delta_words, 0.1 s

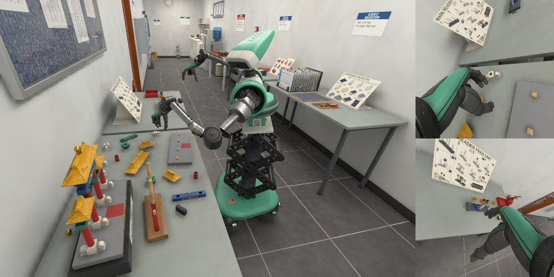R -130 387 1611, -1 100 0, -94 -1 34, 96, tips 15 -12 123, 24 105 124, 6 106 125, -10 40 66, -22 39 59. L -269 567 1119, 1 100 -2, 77 -2 -64, 46, tips 15 -17 124, 24 -77 125, 6 -77 125, -10 -40 66, -22 -39 59. Base. Camera 672, 2 50 87, 100 -3 0

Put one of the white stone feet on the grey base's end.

R right 0t500500500i499500500m500500500r500500500l500500500 L left 27 down 6 away 25 tipaway 1 cw 9 close 3t500499500i500501500m500500500r499500500l500500500
